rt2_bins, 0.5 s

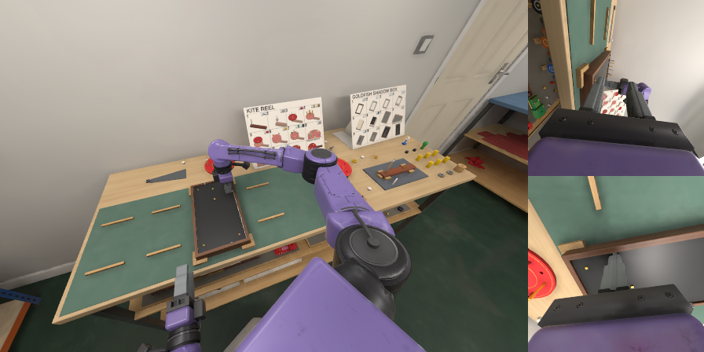R 578 -282 42, 0 0 -100, -91 41 0, 0. L 368 -1 90, 90 -42 -8, 7 -3 100, 40. Base. Head -43 45. Camera 109 -56 624, 52 -48 -71, -68 -73 0

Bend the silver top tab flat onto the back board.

0 158 140 143 123 115 128 255 128 128 128 128 128 128 146 128 128 128 128 128
